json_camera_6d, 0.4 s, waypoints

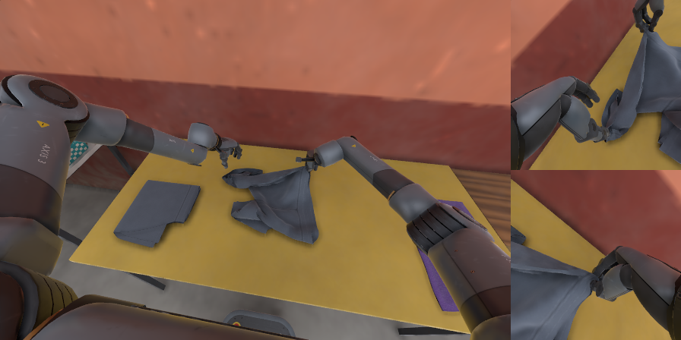R 239 -4 843, 1 66 75, 14 -75 65, 0, tips 18 46 120, 25 59 124, 6 57 124, -13 53 121. L -101 -41 803, 1 66 75, -57 62 -54, 54, tips 16 -11 124, 27 -82 125, 6 -82 125, -16 -82 121. Base. Head 9 49. Camera 963, 0 -66 -75
{"right": {"position": [0.239, -0.004, 0.843], "rotation": [-0.990, -0.099, 0.099, 0.140, -0.746, 0.651], "gripper": 0.000, "thumb": [0.018, 0.046, 0.120], "index": [0.025, 0.059, 0.124], "middle": [0.006, 0.057, 0.124], "ring": [-0.013, 0.053, 0.121]}, "left": {"position": [-0.101, -0.041, 0.803], "rotation": [0.819, 0.427, -0.383, -0.573, 0.619, -0.536], "gripper": 0.054, "thumb": [0.016, -0.011, 0.124], "index": [0.027, -0.082, 0.125], "middle": [0.006, -0.082, 0.125], "ring": [-0.016, -0.082, 0.121]}, "base": [0.000, 0.000, 0.000], "head": [0.151, 0.850]}

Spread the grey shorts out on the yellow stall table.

{"right": {"position": [0.239, -0.005, 0.843], "rotation": [-0.990, -0.099, 0.100, 0.141, -0.746, 0.651], "gripper": 0.000, "thumb": [0.021, 0.064, 0.111], "index": [0.024, 0.042, 0.117], "middle": [0.006, 0.049, 0.120], "ring": [-0.013, 0.052, 0.121]}, "left": {"position": [-0.074, -0.008, 0.768], "rotation": [0.689, 0.540, -0.483, -0.724, 0.520, -0.453], "gripper": 0.073, "thumb": [0.017, -0.002, 0.124], "index": [0.028, -0.091, 0.125], "middle": [0.006, -0.092, 0.125], "ring": [-0.017, -0.092, 0.121]}, "base": [0.000, 0.000, 0.000], "head": [0.153, 0.849]}
